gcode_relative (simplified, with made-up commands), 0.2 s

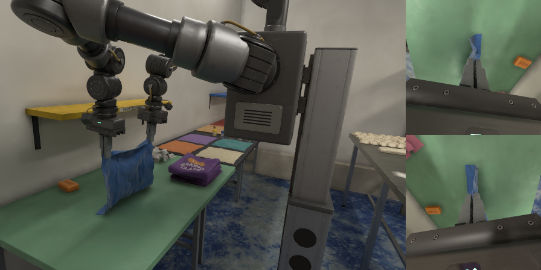R 486 6 223, 8 5 -100, -100 2 -8, 3. L 489 237 223, 7 -5 -100, 100 -1 8, 3. Base. Camera -48 778 467, 36 -90 -23, -92 -38 6

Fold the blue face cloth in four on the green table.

T1 G91 G1 X-19.5 Y0.2 Z-18.9 A-0.2 B-1.5 C-0.1 S0.0
T2 G91 G1 X-19.2 Y0.4 Z-19.3 A-0.2 B-1.5 C-0.1 S0.0
